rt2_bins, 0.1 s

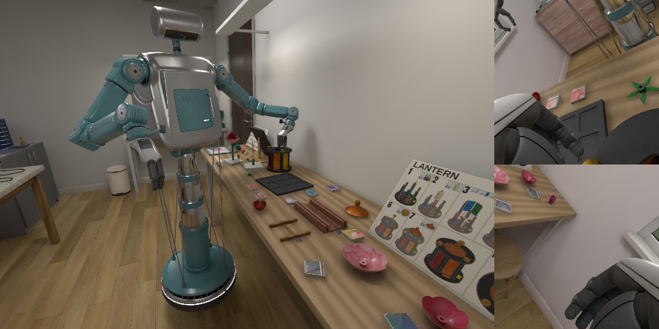R 400 -387 242, 0 0 -100, 97 -25 0, 30, tips 15 25 124, 21 69 125, 4 70 126. L 309 482 163, 0 0 -100, -6 100 0, 22, tips 15 -21 124, 15 -72 126, 7 -43 74. Base. Camera 1021 -691 499, -62 72 -31, 77 64 -3

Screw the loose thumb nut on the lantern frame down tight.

0 128 128 128 128 128 128 176 128 128 128 128 128 128 128 128 128 128 128 127 128 128 142 197 128 128 128 128 128 128 128 128 128 128 128 128
